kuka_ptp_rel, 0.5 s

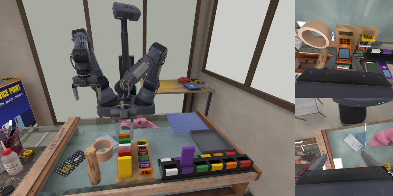R joints -51 10 -39 103 -14 74 17, 387 -183 1101, 0 0 -100, 0 100 0, 110. L joints -20 45 8 83 -61 44 65, 628 30 1020, 57 3 -82, -6 100 0, 46. Torso joints 530. Base. Camera 1100 83 1405, -91 8 -40, 8 100 2

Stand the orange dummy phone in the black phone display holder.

L: PTP_REL {A1 0.03, A2 -2.30, A3 1.69, A4 -2.23, A5 3.08, A6 3.84, A7 -4.26}
L: GRIP(40.8)
